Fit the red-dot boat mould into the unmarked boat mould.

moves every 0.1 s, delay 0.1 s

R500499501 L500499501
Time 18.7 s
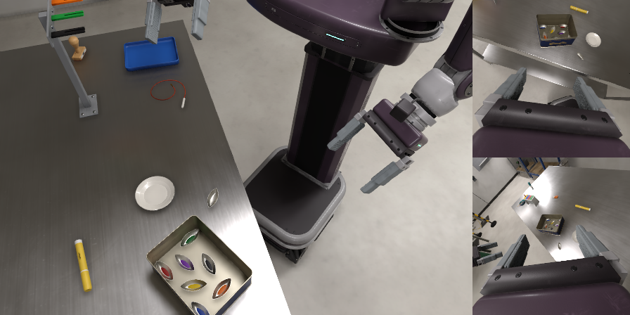C555 R468599389488550414409529529094e497508455 L550633337437573473457496590094e588524369

R500501501 L500501501
R500506501e500507500 L500506501e500507500
R501513501e501514500 L501513501e500513501
R501519501e501519500 L501518501e500519500
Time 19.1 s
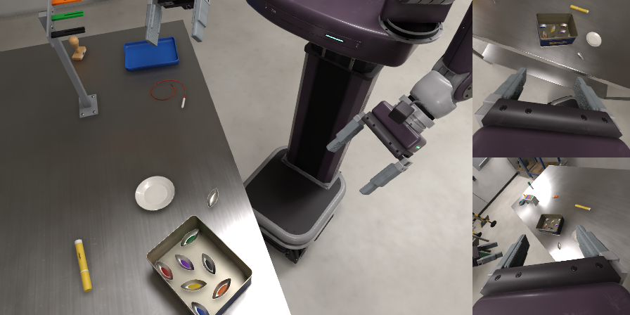C555 R468602389489550414409529529094e496511455 L550636337438573473457496590094e588527369

R500523501e497522498 L500523500e500523498
R500526501e495525497 L500526500e500526496
R500524501e498524499 L500524501e500525499
R500522500e500523500 L500522501e500523500
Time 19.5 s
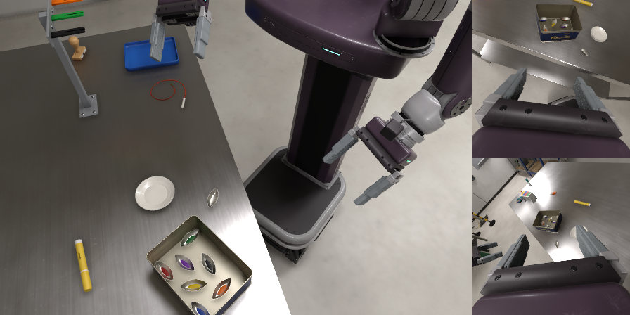C555 R468612389489550414409529529094e495518454 L550646337437573473457496590094e588534368

R501521501e501522500 L500521501e500522501
R501522501e500523500 L500522501e500523500
R500521501e501522501 L501521501e500522501
R500522501e500523500 L501522501e500523500
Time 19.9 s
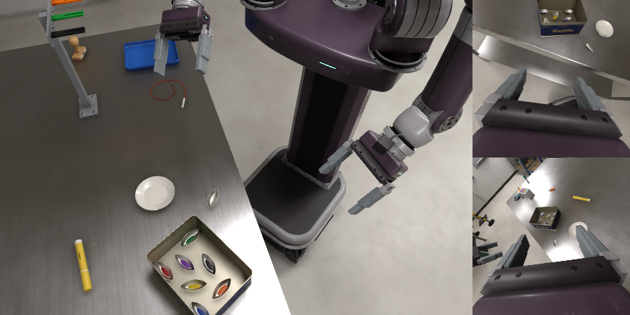C555 R468622389489550414409529529094e495528454 L550656337437573473457496590094e588544368

R500522501e500523500 L500522501e500522500
R500522501e500523500 L500522501e500522500
R500521501e501522501 L500521501e500522501
R501520501e501522501 L500520500e500521501
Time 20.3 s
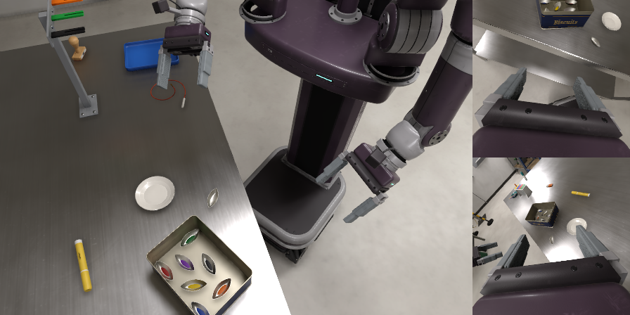C555 R468631389489550414409529529094e495538454 L550666337437573473457496590094e588554368

R501517501e503519502 L500517500e500518502
R500512501e505515503 L501512501e500514504
R500506501e503508502 L501505501
hold
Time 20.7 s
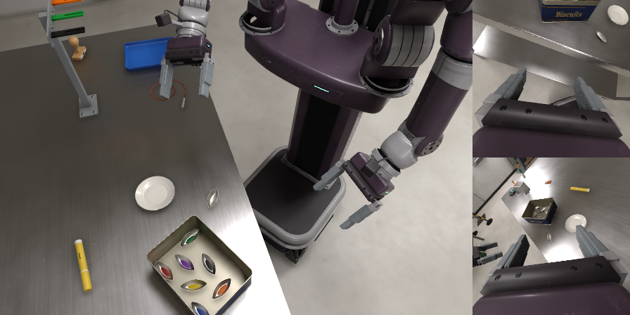C555 R468638389488550414409529529094e497547455 L550672337437573473457496590094e588562369

hold
hold
L500500501
hold
L493497496499504498500
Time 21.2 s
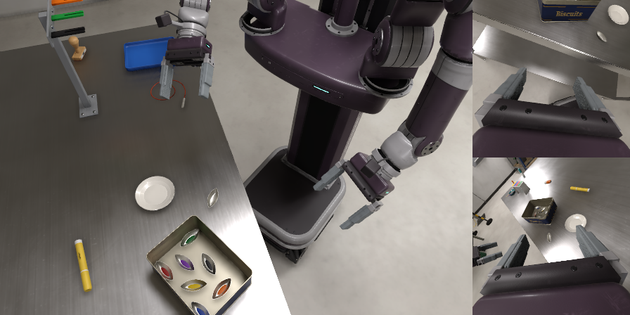C555 R468638389488550414409529529094e497547455 L550672337437573473457496590094e588562369

L483493489497508495500
L473489483496512493500
L466487479495514491500
L462486478494515491500
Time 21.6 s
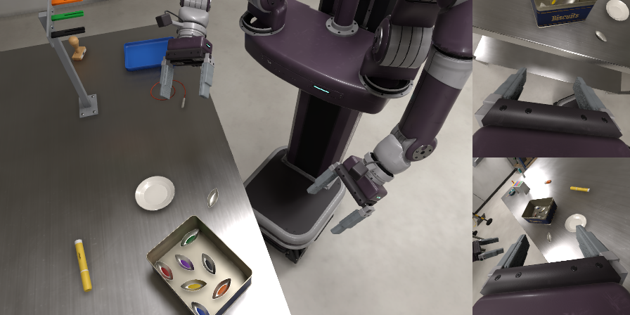C555 R468638389488550414409528529094e497547455 L542669331440577478469503595094e580559369

L461486479493515491500
L462487480491515491500
L461488481490515491500
L460489482490515491500
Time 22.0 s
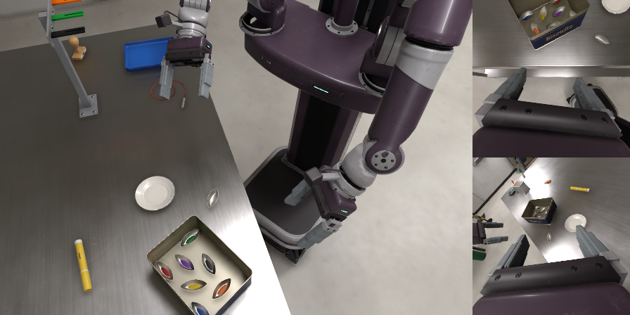C555 R468638389488550414409528529094e497547455 L527665323447583482490515598094e573558367

L460491483490514492460
L460493483489514492460
R501499501 L460495484488514492460
L460497485488514493460
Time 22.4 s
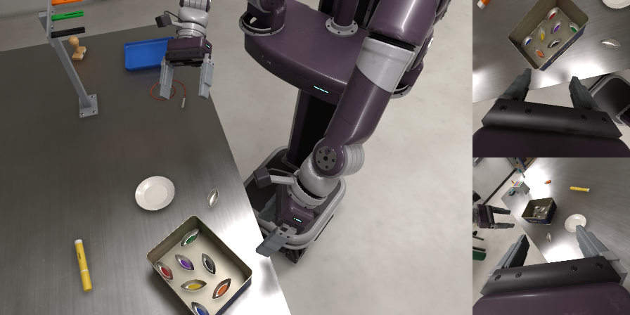C555 R468638389488550414409529529094e497546455 L507661315455587480517531594052e559560365

L460499485488513494460
L460502486487513494500
L460504486487514493500
L460507487487514493500
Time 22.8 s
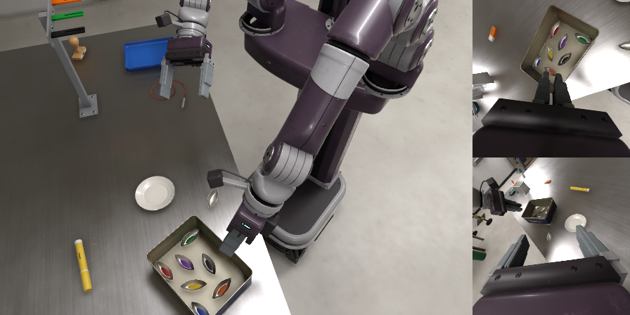C555 R468638389488550414409528529094e497546455 L492662309459587474536542583012e550565363

L461510487487513493500
L466510489488511494500
L473509491490508496500
L485505495493505498500
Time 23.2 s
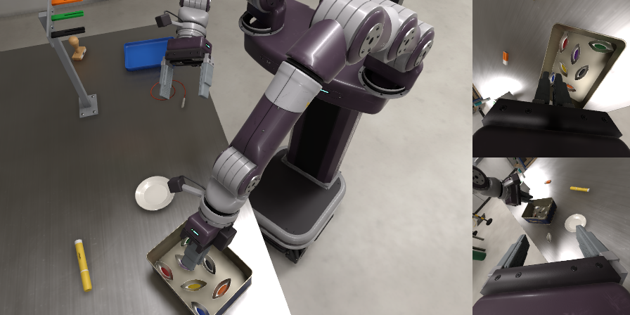C555 R468638389488550414409529529094e497546455 L473666303462586465557551564012e538579362

L496502499
hold
hold
L502500500
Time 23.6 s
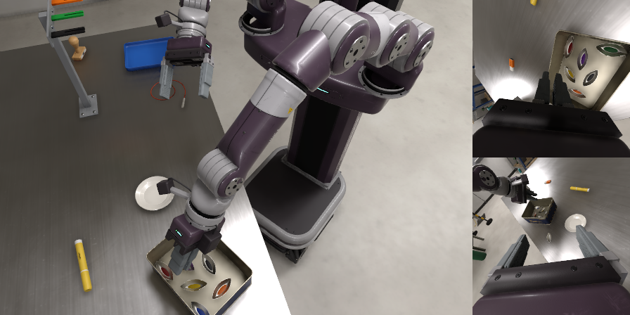C555 R468638389488550414409529529094e497546455 L471667302462585462560553560012e537580362

hold
hold
L502499500
hold
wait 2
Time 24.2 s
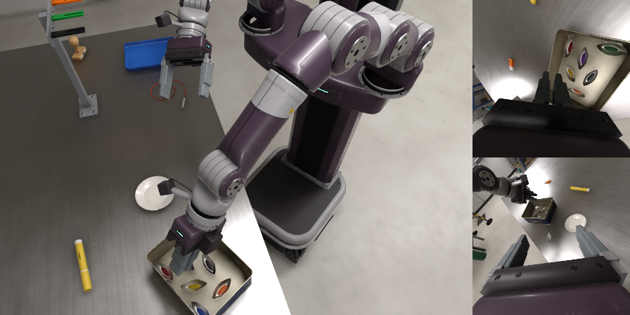C555 R468638389489550414409529529094e497546455 L471667301462585462560553560012e537580362

L498506505502500498500
L494513510504500496500
L490519514504500496500
L488523516504500496500
L488526515504500496500
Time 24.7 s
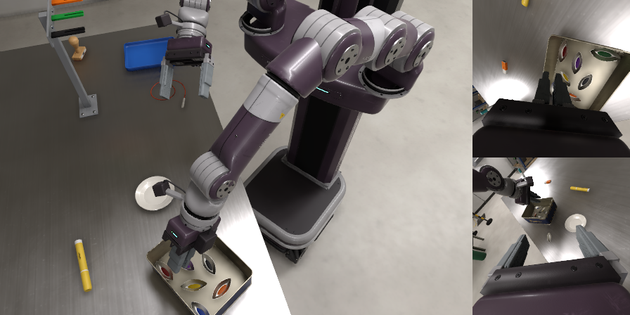C555 R468638389488550414409529529094e497546455 L468674306467588467562547563012e532587363

L488527513504500496500
L490523509504500496500
L492519505504500497500
L495515502
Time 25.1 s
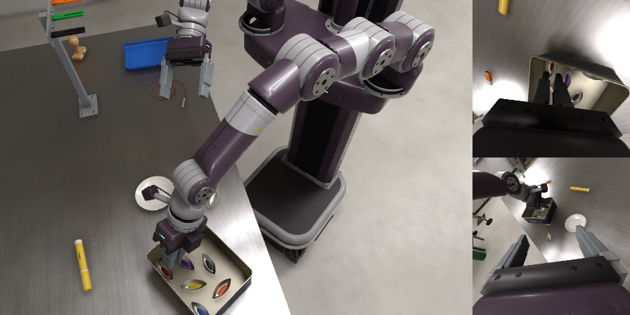C555 R468638389488550414409529529094e497546455 L463685310473592472565539566012e527600363

L497510500
L499504500500500500500
hold
hold
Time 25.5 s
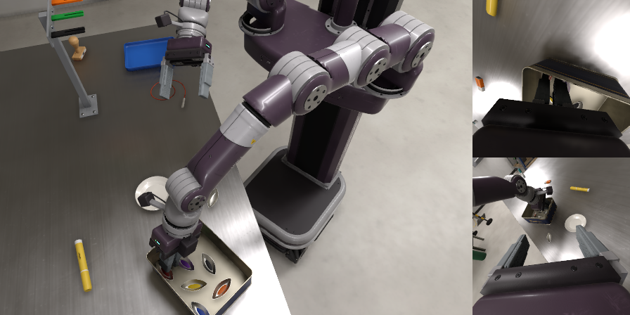C555 R468638389489550414409529529094e497546455 L461689310474593474565537566012e527604362

hold
hold
hold
L501498500
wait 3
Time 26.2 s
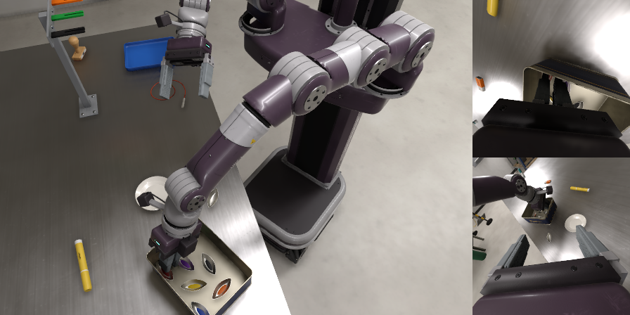C555 R468638389489550414409529529094e497546455 L461688310474593474565537566012e527603362

L501500500
L500501499
L499503498
L499504499
L499504499
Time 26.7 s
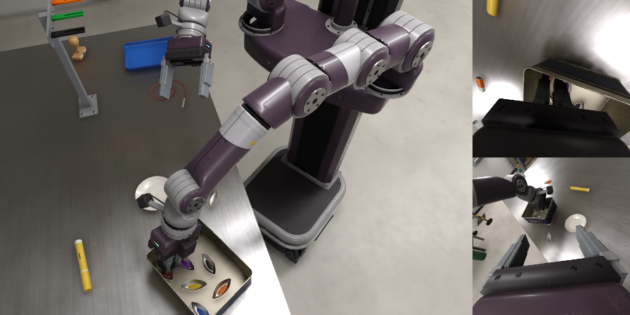C555 R468638389489550414409529529094e497546455 L461690309474593474565537566012e526606362

L500504500
L500504499
hold
L501501500
